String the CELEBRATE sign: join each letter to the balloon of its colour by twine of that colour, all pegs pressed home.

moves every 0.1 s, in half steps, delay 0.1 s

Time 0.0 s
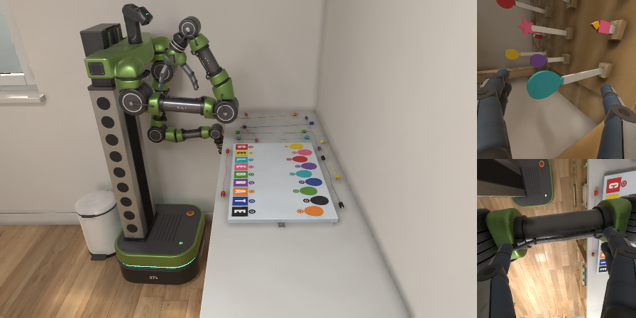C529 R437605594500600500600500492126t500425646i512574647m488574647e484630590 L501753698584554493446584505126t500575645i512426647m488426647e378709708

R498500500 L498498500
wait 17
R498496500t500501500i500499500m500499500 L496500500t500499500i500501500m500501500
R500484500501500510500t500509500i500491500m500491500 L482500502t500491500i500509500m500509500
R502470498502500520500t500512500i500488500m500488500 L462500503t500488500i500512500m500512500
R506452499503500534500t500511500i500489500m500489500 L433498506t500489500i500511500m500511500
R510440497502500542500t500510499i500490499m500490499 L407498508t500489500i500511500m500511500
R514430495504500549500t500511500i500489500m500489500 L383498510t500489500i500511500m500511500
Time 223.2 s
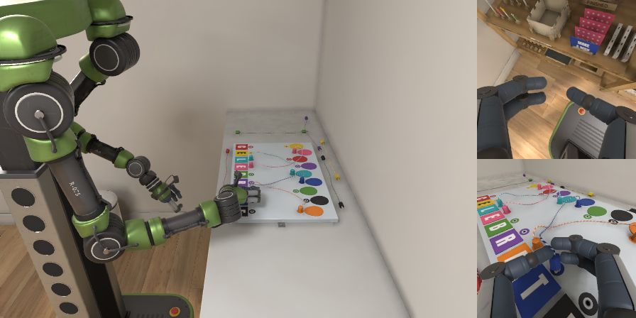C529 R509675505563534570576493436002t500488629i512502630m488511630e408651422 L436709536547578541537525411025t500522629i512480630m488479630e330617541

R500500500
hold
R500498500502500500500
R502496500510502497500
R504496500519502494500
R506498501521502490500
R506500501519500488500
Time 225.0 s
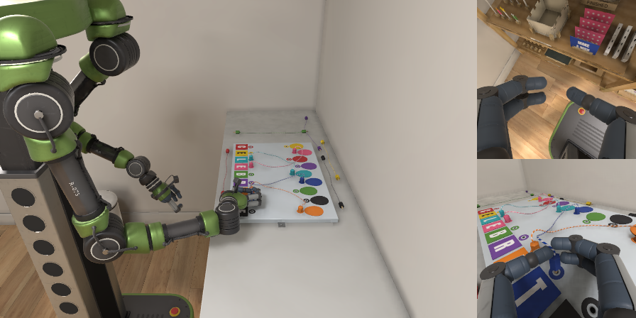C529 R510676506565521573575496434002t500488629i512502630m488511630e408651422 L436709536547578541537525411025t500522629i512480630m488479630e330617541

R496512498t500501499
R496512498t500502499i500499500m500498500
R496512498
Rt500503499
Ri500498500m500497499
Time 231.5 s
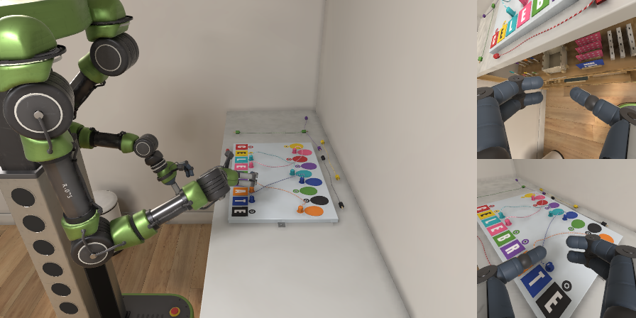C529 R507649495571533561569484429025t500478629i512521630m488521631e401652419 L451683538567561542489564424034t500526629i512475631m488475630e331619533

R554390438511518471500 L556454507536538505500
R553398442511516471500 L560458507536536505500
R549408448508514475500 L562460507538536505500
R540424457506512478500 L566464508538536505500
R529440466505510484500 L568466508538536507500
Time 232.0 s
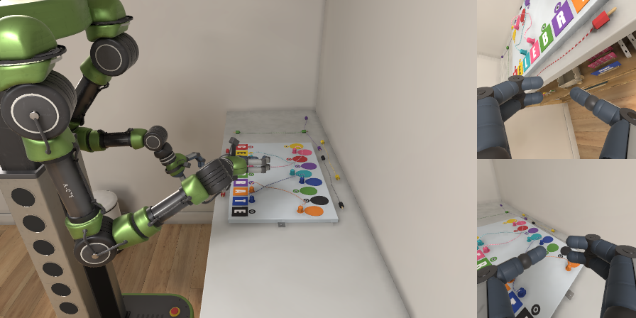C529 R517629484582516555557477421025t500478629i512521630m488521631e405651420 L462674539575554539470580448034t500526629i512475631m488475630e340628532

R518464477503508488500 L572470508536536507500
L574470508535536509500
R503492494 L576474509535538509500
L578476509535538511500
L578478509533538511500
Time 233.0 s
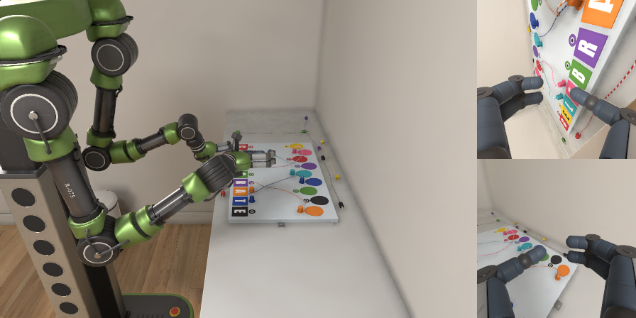C529 R520625481584511552553475419025t500478629i512521630m488521631e406651420 L493665543584551520446584509034t500526629i512475631m488475630e374647528

L585486516531540515500
L583488515529540517500
L585488516529540517500
L585490516526540518500
L585490516526540518500
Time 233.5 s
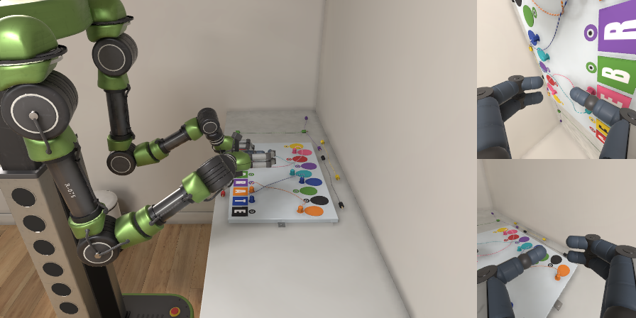C529 R520625481584511552553475419025t500478629i512521630m488521631e406651420 L510663546581558508444573540034t500526629i512475631m488475630e395651528

L585490516526540518500
L585492516526540520500
L587492516526540522500
L587492514526540522500
L587492514526538522500
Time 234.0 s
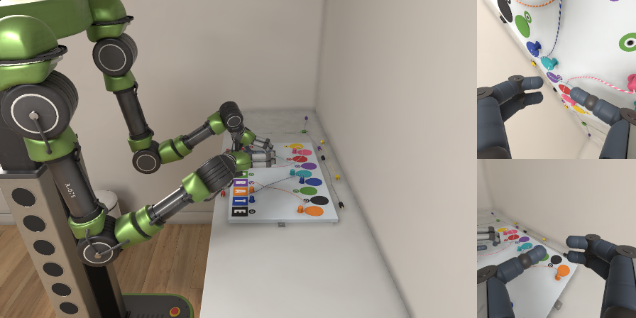C529 R520625481584511552553475419025t500478629i512521630m488521631e406651420 L527663549573568498450556566034t500526629i512475631m488475630e417650530

L587494514526538524500
L587494514526538524500
L585496512524538526500
L585498512524538526500
L585498512524538526500
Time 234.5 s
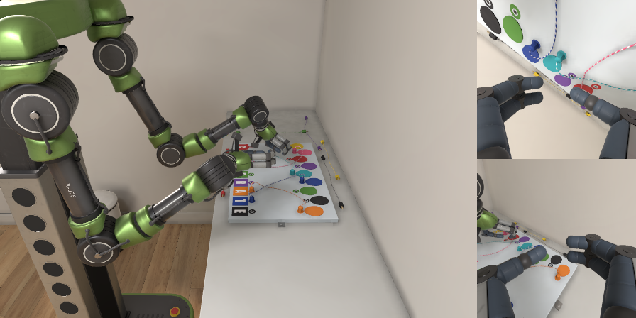C529 R520625481584511552553475419025t500478629i512521630m488521631e406651420 L544662551559580493462536585034t500526629i512475631m488475630e439644532

L585500510524538526500
L584502509524536528500
L582506509524536528500
L581508511524536528500
L579512511524536526500
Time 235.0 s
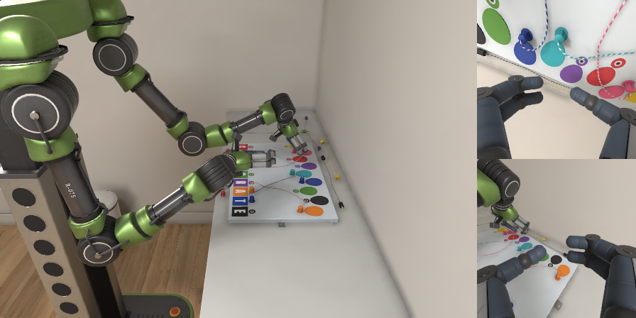C529 R520625481584511552553475419025t500478629i512521630m488521631e406651420 L561664553540591493480516597034t500526629i512475631m488475630e458633533

L574512508522536524500
L564512508520532522500
L550510504517526518500
L536508503513520513500
L520504502
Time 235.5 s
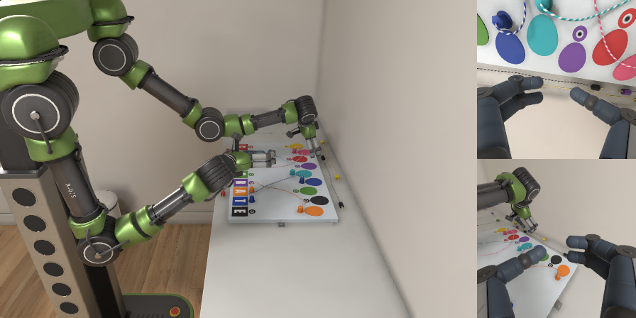C529 R520625481584511552553475419025t500478629i512521630m488521631e406651420 L572667555526596498498502600034t500526629i512475631m488475630e471622533

hold
hold
L498498500500502500500
hold
hold
hold
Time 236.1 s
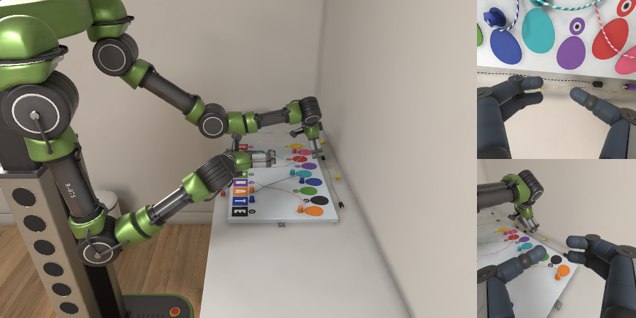C529 R520625481584511552553475419025t500478629i512521630m488521631e406651420 L574667555524597499503500600034t500526629i512475631m488475630e474618533

hold
hold
L498496498
R496498498
hold
L496496498
R496498500
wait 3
B504497500
B513491501
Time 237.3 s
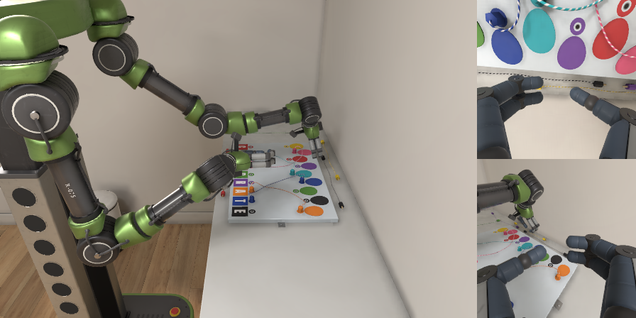C529 R519625481584511552553475419025t500478629i512521630m488521631e406651419 L574667555524597499503500600034t500526629i512475631m488475630e474618532

B526482501
B536475502
B539473502
B534478502
B521486501
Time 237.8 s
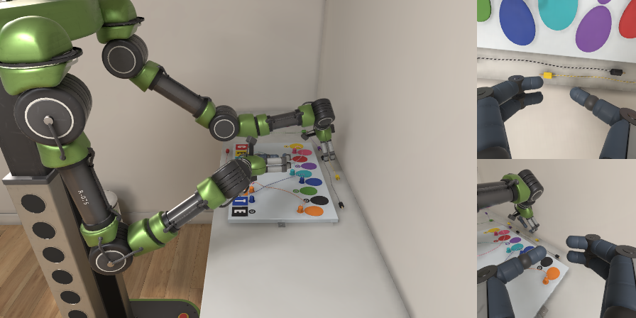C529 R535625470584512553554476419025t500478629i512521630m488521631e422651408 L589667545524597500502500600034t500526629i512475631m488475630e490618521

hold
hold
hold
hold
hold
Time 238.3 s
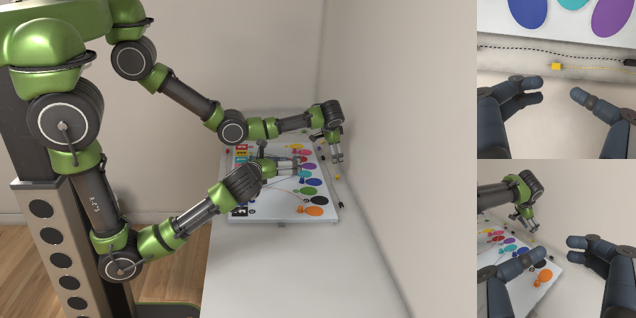C529 R535624470584511553554475420025t500478629i512521630m488521631e423651407 L590666544524597499502500600034t500526629i512475631m488475630e491619520

hold
hold
R494496499
hold
hold
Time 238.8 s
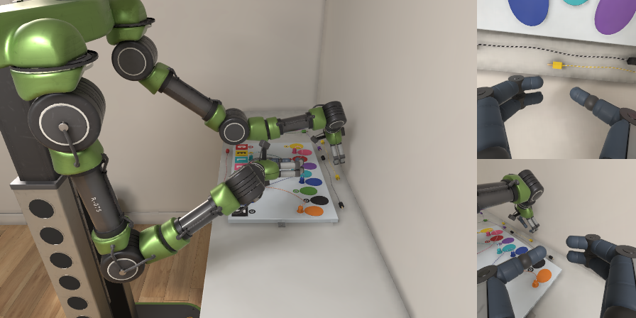C529 R538625469584511553554476419025t500478629i512521630m488521631e424651407 L592667543524597499502500600034t500526629i512475631m488475630e491618520

hold
hold
hold
L502528498500500496500
L506556501501498492500
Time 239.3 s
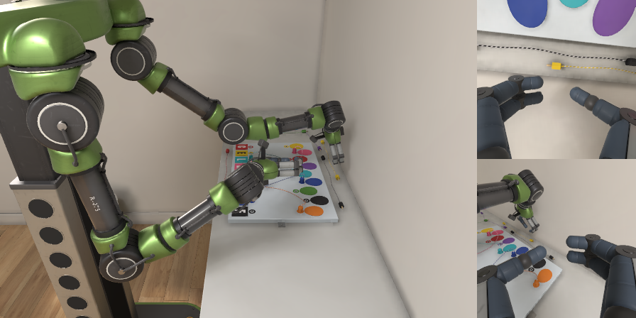C529 R537625469584511553554475420025t500478629i512521630m488521631e424651407 L592667543524597499502500600034t500526629i512475631m488475630e491618520

L508582501499498488500
L512590499499498486500
L514584499
L514570499
L512550499
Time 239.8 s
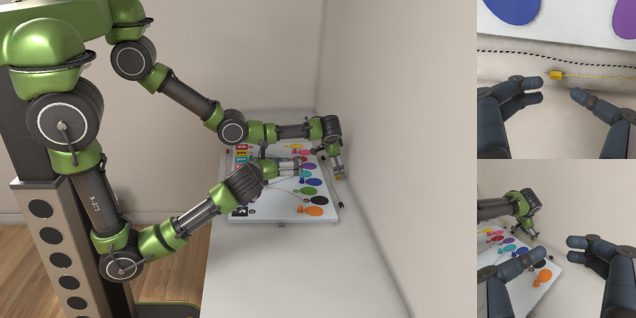C529 R537625469584511553554475420025t500478629i512521630m488521631e424651407 L594682543530595499501500600034t500526629i512475631m488475630e492618520

L508534499
L504522498
L500512498
L498506500
hold
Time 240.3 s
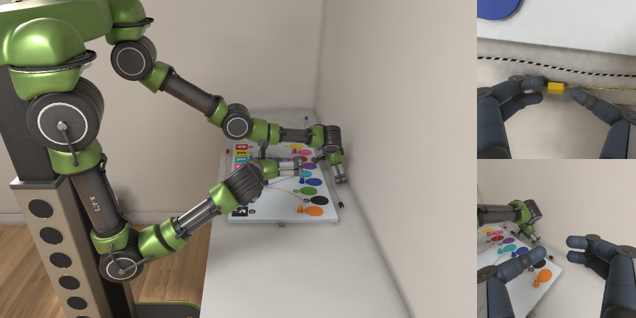C529 R537625469584511553554475420025t500478629i512521630m488521631e424651407 L596689543531595499501500600034t500526629i512475630m488475630e495614520

hold
hold
Lt500496500i500503501m500504500
Lt500495500i500504501m500505500
L496500500t500495500
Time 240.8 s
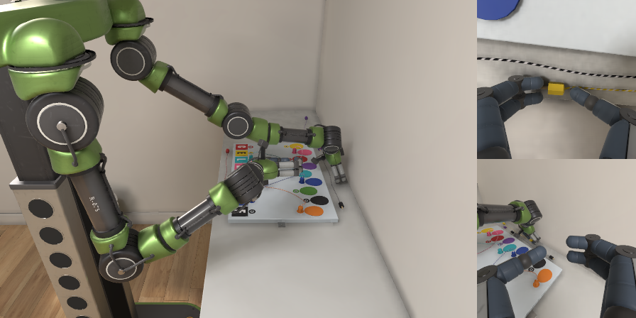C529 R537625469584511553554475420025t500478629i512521630m488521631e424651407 L596689543531595499501500600031t500525629i512476630m488477630e495613520

Lt500495500i500504501m500505500
Lt500495500i500504501m500505500
Lt500495500i500504501m500505500
Lt500495500i500500501m500505500
Lt500495500m500505500
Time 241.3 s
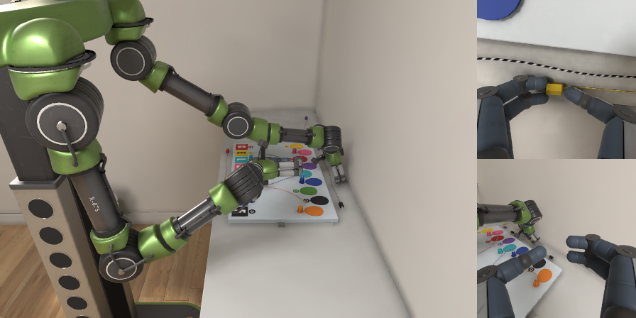C529 R537625469584511553554475420025t500478629i512521630m488521631e424651407 L596689543531595499501500600019t500518630i512480630m488484630e495613520

Lt500494499i500499500m500505500
Lt500500499m500505500
Lm500505500
Lt500501499m500505500
Lm500505500
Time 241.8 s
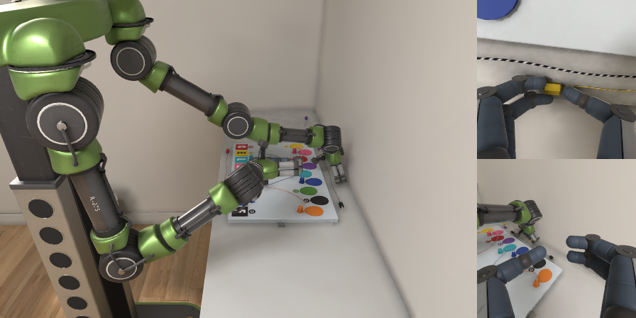C529 R537625469584511553554475420025t500478629i512521630m488521631e424651407 L596689543531595499501500600015t500517630i512479630m488491631e495613520

Lm500505500
Lm500505500
Li500499501m500505500
Li500500501m500501499
Lt500496499i500502500m500501499
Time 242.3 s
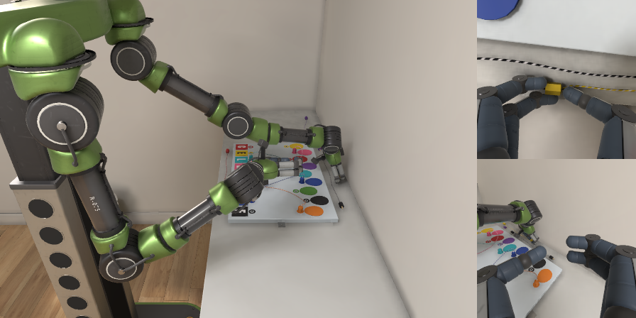C529 R537625469584511553554475420025t500478629i512521630m488521631e424651407 L596689543531595499501500600012t500517630i512479630m488497631e495613520

Lt500495498i500503500m500502498
hold
hold
Lt500496498i500504499
hold
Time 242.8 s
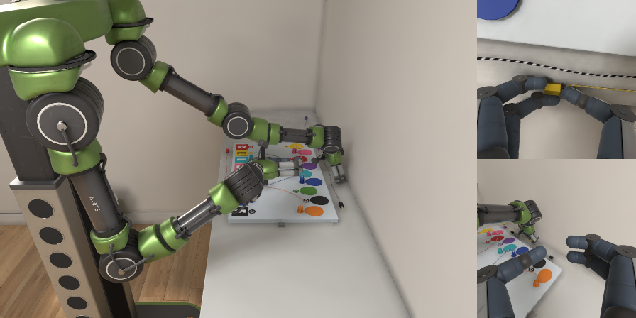C529 R537625469584511553554475420025t500478629i512521630m488521631e424651407 L596689543531595499501500600009t500515629i512479630m488498629e495613520

hold
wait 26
L496498500
L496490500
L494478499
L488452499
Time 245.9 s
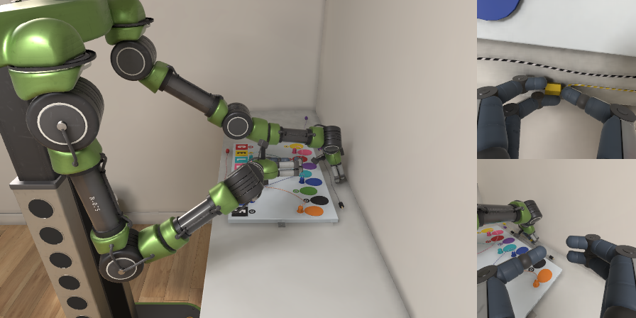C529 R537625469584511553554475420025t500478629i512521630m488521631e424651407 L596688543531595499501500600008t500515629i512480630m488499629e495614520

L478432500500498500500
L468440503500486500500m500501500
L459460506500472500500
L457482510500460500500
L459492510500454500500
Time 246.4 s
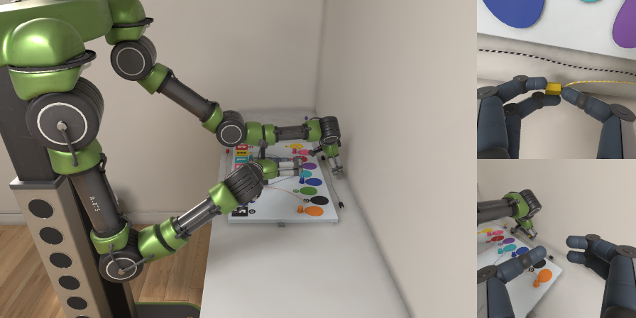C529 R537625469584511553554475420025t500478629i512521630m488521631e424651407 L591679544531595503490500599008t500514629i512480630m488499629e489621520

L459498512500452500500t500497498
L457498512502452500500
L457498512502452500500
L457496512500454500500
L457496512500454500500
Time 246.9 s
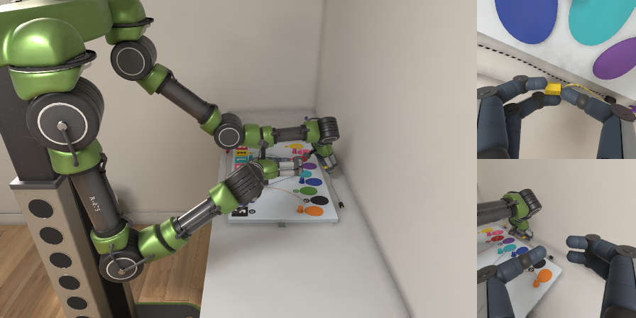C529 R537625469584511553554475420025t500478629i512521630m488521631e424651407 L583679547529595513459500591008t500514628i512480630m488499629e488622519

L459498512500452502500
L459498512500452502500
L459498512500452502500
L457496512500452500500
L459500512500454500500
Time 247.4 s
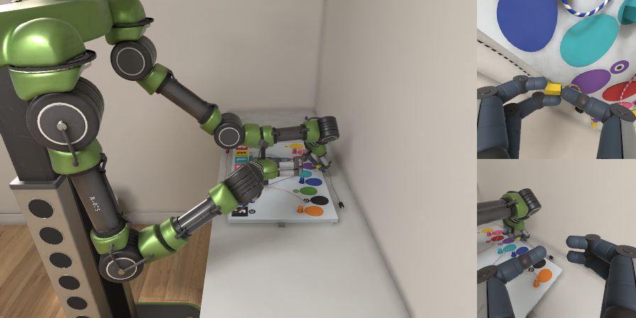C529 R537625469584511553554475420025t500478629i512521630m488521631e424651407 L575679550523595521432500574007t500514628i512480630m488499629e488622520

L469512509500466500500
L482526504
L492530501
L496526500
L498516500
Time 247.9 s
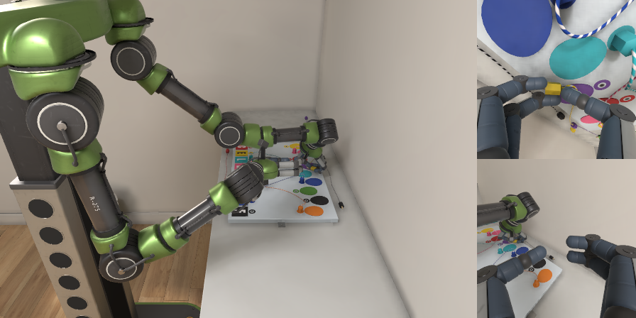C529 R537625469584511553554475420025t500478629i512521630m488521631e424651407 L572683551519595524422500563007t500514628i512480630m488499629e488622520

hold
hold
Lt500497499
hold
hold
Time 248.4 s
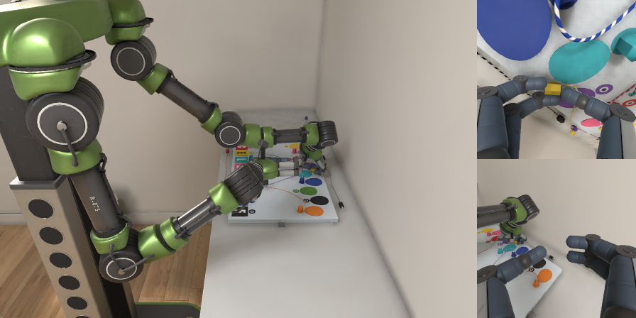C529 R537625469584511553554475420025t500478629i512521630m488521631e424651407 L572684551519595524422500563007t500514628i512480630m488499629e488622520

Lt500498499m500498500
Lt500503500i500501500m500490501
Lt500508501i500498501m500481502
Lt500509501m500480502
Lt500508501i500497501m500483501
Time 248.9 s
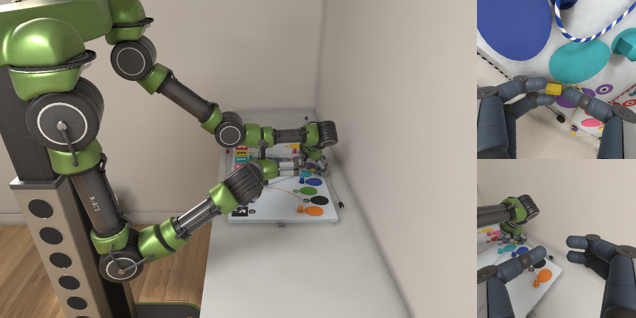C529 R537625469584511553554475420025t500478629i512521630m488521631e424651407 L572684551519595524422500563021t500520629i512479630m488485631e489621520

Lt500504500m500488499
Lt500501500m500496500
Li500498500m500501500
L498492498i500498500
L496482498i500498500
L498474498500506500500i500499500
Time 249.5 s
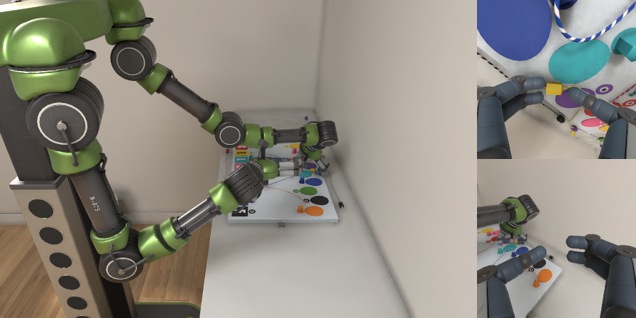C529 R537625469584511553554475420025t500478629i512521630m488521631e424651407 L572684551519595524422500563030t500524630i512477631m488477631e488622520

L498474500496514502500i500501500
L498476502494526503500
L498478502492536505500
L498482502491544507500
L496488502493550507500
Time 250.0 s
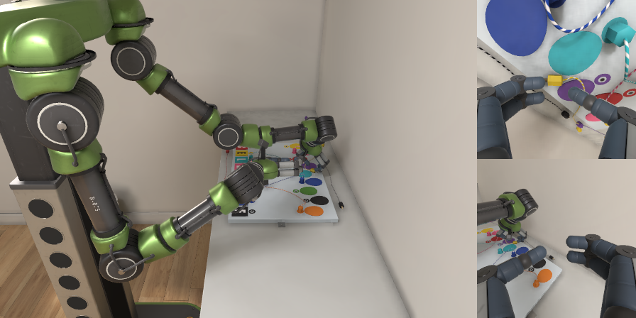C529 R537625469584511553554475420025t500478629i512521630m488521631e424651407 L572680551520596518432501573029t500524630i512477630m488478631e485625521

L496492502495552508500
L496494502495552506500
L498494502497552506500
L498492500497552506500
L498490500499552506500
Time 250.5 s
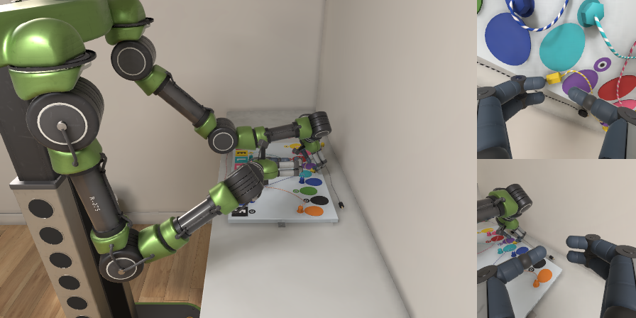C529 R537625469584511553554475420025t500478629i512521630m488521631e424651407 L572678551520598507460501592029t500524630i512478630m488478631e481629522

L498488500499552506500
L498488500499552506500
L498488500501552506500
L498486502501552506500
L498488500501552506500
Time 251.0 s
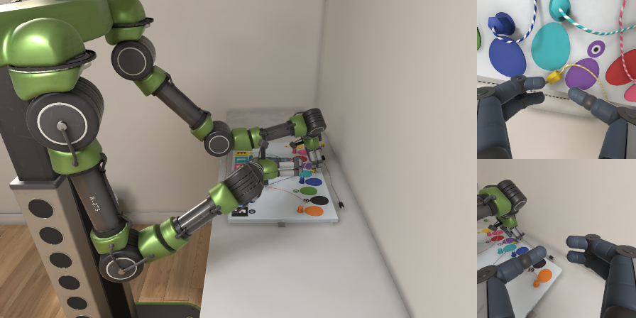C529 R537625469584511553554475420025t500478629i512521630m488521631e424651407 L572677551517599500495501600029t500524630i512478630m488478631e477632523

L498486502501552506500
L498486500501552506500
L498486500501552506500
L498488500501552506500
L498488500501552506500
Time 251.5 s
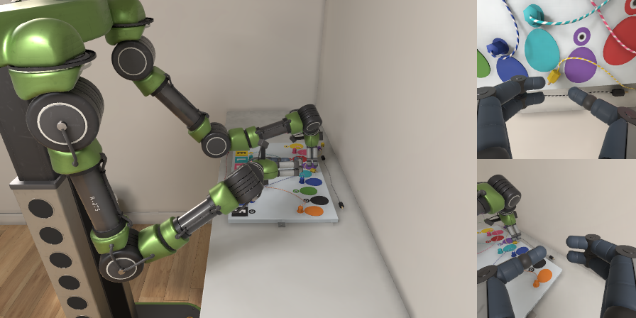C529 R537625469584511553554475420025t500478629i512521630m488521631e424651407 L571674551511599496530500596029t500524630i512478630m488478631e475633524

L498488500502552504500
L498486500502552504500
L496488500504552504500
L496488500504550504500
L494490499504546504500
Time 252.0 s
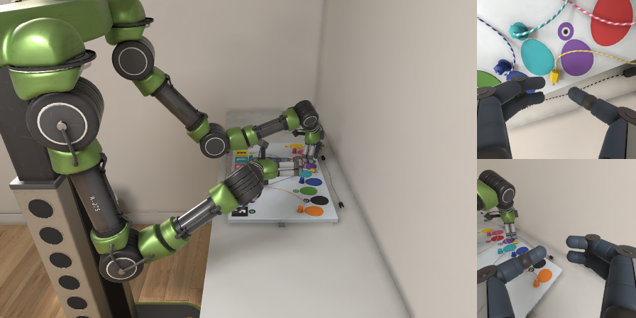C529 R537625469584511553554475420025t500478629i512521630m488521631e424651407 L571672551506600494561501579029t500524630i512478630m488478631e473634525

L496492500502540502500
L496494500502532502500
L496496500502522500500
hold
L496498498500506500500
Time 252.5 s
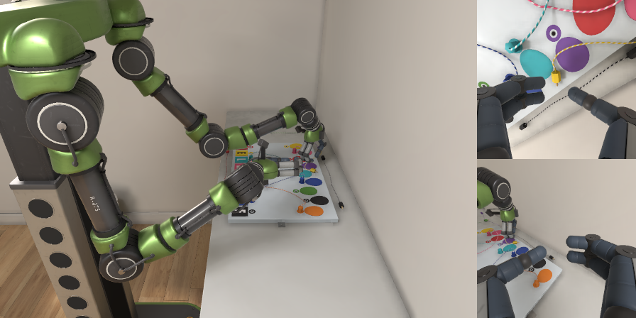C529 R537625469584511553554475420025t500478629i512521630m488521631e424651407 L571671551503600495578501563029t500524630i512478630m488478631e472635526

hold
hold
hold
L500522498
L502546496
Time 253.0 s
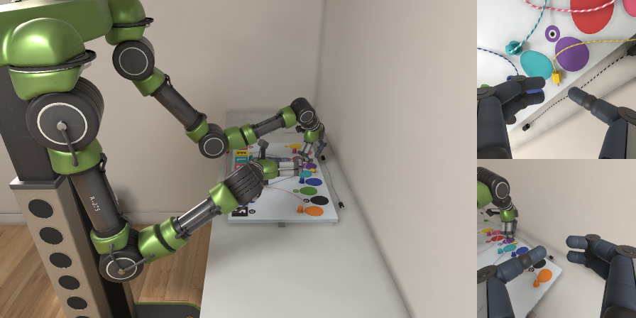C529 R537625469584511553554475420025t500478629i512521630m488521631e424651407 L571672551503600495579501562029t500524630i512478630m488478631e472635526

L500564496500500502500
L500564496
L498552498
L498538498
L498524498
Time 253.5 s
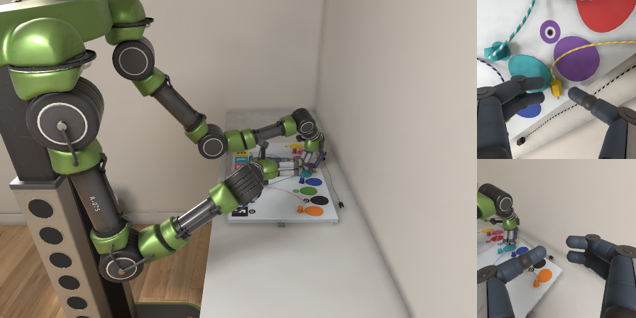C529 R537625469584511553554475420025t500478629i512521630m488521631e424651407 L571683551501600495579502562029t500524630i512478630m488478631e472635526

L498514498
L498508498
hold
hold
hold
Lt500495500i500505500m500505500
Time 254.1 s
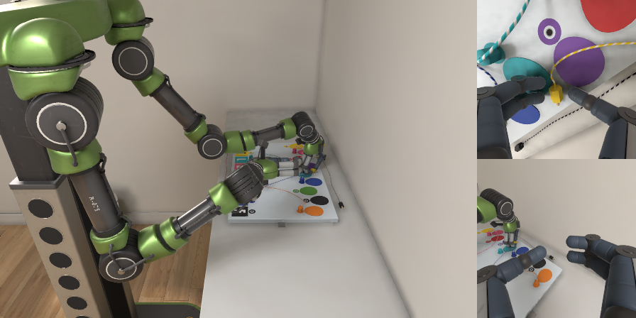C529 R537625469584511553554475420025t500478629i512521630m488521631e424651407 L571685551502600495579502562029t500524629i512478630m488478631e471635526

hold
Lt500495500m500505500
Lt500495500i500504501m500505500
Li500504501m500505500
Lt500496501i500504501m500505500
